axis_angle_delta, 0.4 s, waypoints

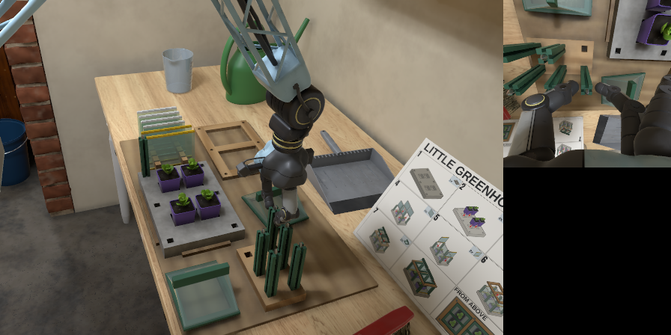R 695 10 154, -1 8 -100, -3 100 8, 29, tips 0 -27 175, 30 125 157, 0 25 178, -30 123 158. Base. Camera 339 -653 787, 33 75 -57, 93 -36 6

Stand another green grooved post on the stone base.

position: -0.1 0.0 0.0; rotation: -0.65 -0.75 0.07 0.2; gripper: 1.9; thumb: 0.0 0.6 0.0; index: 0.0 0.0 0.0; middle: 0.0 -0.6 0.0; ring: 0.0 0.2 -0.2
base: 0.0 0.0 0.0
